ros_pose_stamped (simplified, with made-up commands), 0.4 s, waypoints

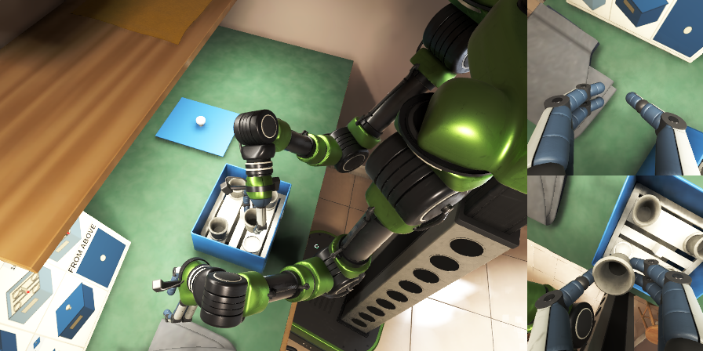R 330 250 192, -7 18 -98, 65 -74 -18, 42, tips 0 -32 144, 12 28 146, -12 27 146. L 398 498 141, 36 31 -88, 64 -77 -1, 30, tips 0 24 145, 12 -23 147, -12 -23 146. Base. Camera 183 618 934, 21 -54 -81, -88 -47 9
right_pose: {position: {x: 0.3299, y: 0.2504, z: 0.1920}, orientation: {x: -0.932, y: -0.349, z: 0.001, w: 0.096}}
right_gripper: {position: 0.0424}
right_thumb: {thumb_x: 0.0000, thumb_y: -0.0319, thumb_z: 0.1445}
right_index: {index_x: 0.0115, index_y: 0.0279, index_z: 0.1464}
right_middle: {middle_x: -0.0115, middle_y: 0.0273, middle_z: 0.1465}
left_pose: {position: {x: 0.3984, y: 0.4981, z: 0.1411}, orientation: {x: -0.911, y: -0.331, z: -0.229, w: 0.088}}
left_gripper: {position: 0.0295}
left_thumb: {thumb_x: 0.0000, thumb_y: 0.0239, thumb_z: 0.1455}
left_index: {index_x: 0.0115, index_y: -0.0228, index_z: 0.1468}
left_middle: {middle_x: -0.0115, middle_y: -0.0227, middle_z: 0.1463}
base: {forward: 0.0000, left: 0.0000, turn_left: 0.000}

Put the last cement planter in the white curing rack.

right_pose: {position: {x: 0.3273, y: 0.2532, z: 0.1106}, orientation: {x: -0.930, y: -0.353, z: 0.001, w: 0.100}}
right_gripper: {position: 0.0274}
right_thumb: {thumb_x: 0.0000, thumb_y: -0.0172, thumb_z: 0.1413}
right_index: {index_x: 0.0115, index_y: 0.0143, index_z: 0.1432}
right_middle: {middle_x: -0.0115, middle_y: 0.0137, middle_z: 0.1425}
left_pose: {position: {x: 0.3984, y: 0.4979, z: 0.1412}, orientation: {x: -0.911, y: -0.331, z: -0.229, w: 0.089}}
left_gripper: {position: 0.0293}
left_thumb: {thumb_x: 0.0000, thumb_y: 0.0235, thumb_z: 0.1454}
left_index: {index_x: 0.0115, index_y: -0.0228, index_z: 0.1467}
left_middle: {middle_x: -0.0115, middle_y: -0.0220, middle_z: 0.1461}
base: {forward: -0.0001, left: 0.0001, turn_left: 0.000}
